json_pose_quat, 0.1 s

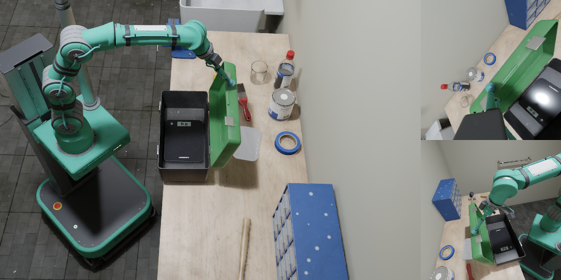R 452 526 326, 36 39 -85, 13 -92 -36, 40. Camera 1127 -371 1641, -35 42 -84, 70 71 6
{"arm": {"position": [0.452, 0.526, 0.326], "rotation": [0.195, -0.961, -0.030, -0.196], "gripper": 0.040}}

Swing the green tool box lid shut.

{"arm": {"position": [0.439, 0.512, 0.327], "rotation": [0.190, -0.962, -0.027, -0.194]}}
